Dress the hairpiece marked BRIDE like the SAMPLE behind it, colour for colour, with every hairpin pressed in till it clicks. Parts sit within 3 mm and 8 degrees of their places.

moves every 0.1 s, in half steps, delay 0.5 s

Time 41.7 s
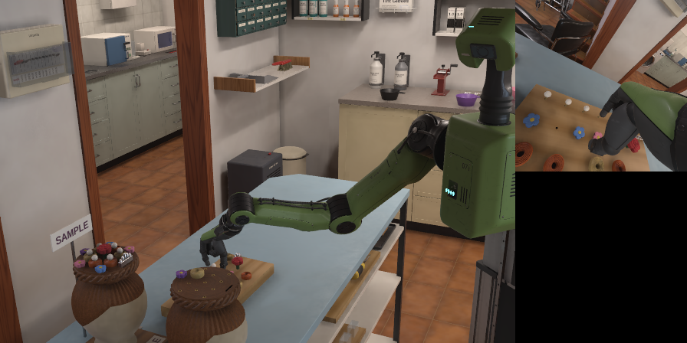C519 R462704639501600500430501572029t515516624i515577625m507544574r490540566e552663638

R500500500t500504500i500496500
R502512501502494501500t500505500i500495500
R502524501503488502500i500495500
R502532501503486502500t500504500i500495500
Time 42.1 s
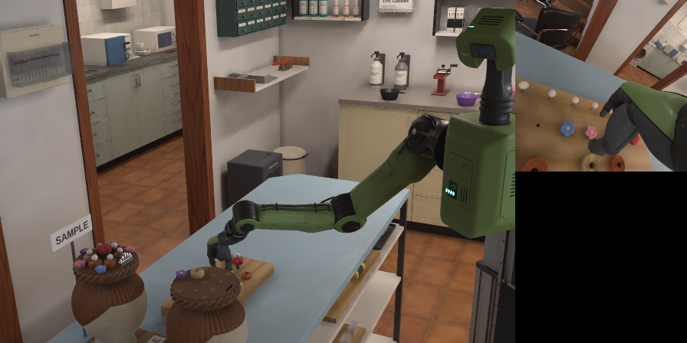C519 R464707643500600500433500575029t515516624i515577625m507544574r490540566e554664640

R501532498503486502500t500504500i500495500
R501526498502490501500i500494500
R501516498t500504500i500494500
R500506500t500504500i500494500
R500502500t500504500i501494500
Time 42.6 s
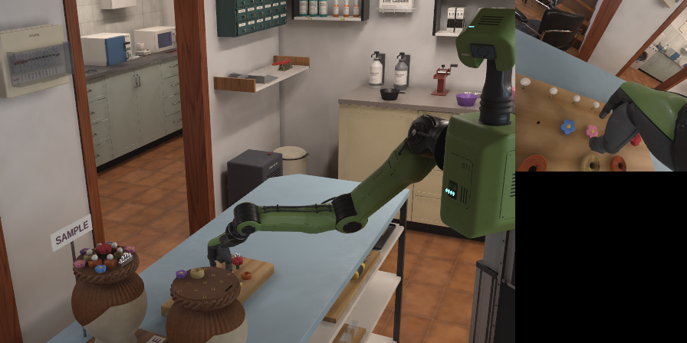C519 R464710644499600501430499572022t515520624i515573625m507544574r490540566e555664640

Rt500504500i501494500
Rt500504500i500499500
Rt500505499i501493498
Rt501515496i502482494m500500498r500500498
